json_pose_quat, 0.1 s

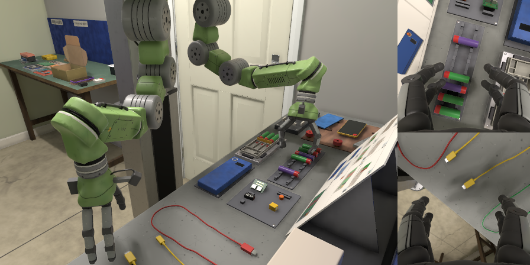R 221 -570 82, 3 2 -100, 58 -82 0, 126, tips 18 -74 147, 18 74 147, -18 74 147, -18 -74 147. L 492 11 66, 1 -39 -92, -100 -4 0, 74, tips 18 45 146, 18 -45 147, -18 -45 146, -18 45 146. Base. Camera 638 -876 537, -46 77 -44, 87 50 -3
{"right": {"position": [0.221, -0.570, 0.082], "rotation": [0.004, -0.953, -0.303, -0.017], "gripper": 0.126, "thumb": [0.018, -0.074, 0.147], "index": [0.018, 0.074, 0.147], "middle": [-0.018, 0.074, 0.147], "ring": [-0.018, -0.074, 0.147]}, "left": {"position": [0.492, 0.011, 0.066], "rotation": [0.140, 0.706, -0.679, 0.145], "gripper": 0.074, "thumb": [0.018, 0.045, 0.146], "index": [0.018, -0.045, 0.147], "middle": [-0.018, -0.045, 0.146], "ring": [-0.018, 0.045, 0.146]}, "base": [0.000, 0.000, 0.000]}

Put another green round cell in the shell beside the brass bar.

{"right": {"position": [0.220, -0.570, 0.082], "rotation": [0.003, -0.953, -0.303, -0.018]}, "left": {"position": [0.503, 0.007, 0.065], "rotation": [0.151, 0.651, -0.732, 0.133], "middle": [-0.018, -0.044, 0.147]}}
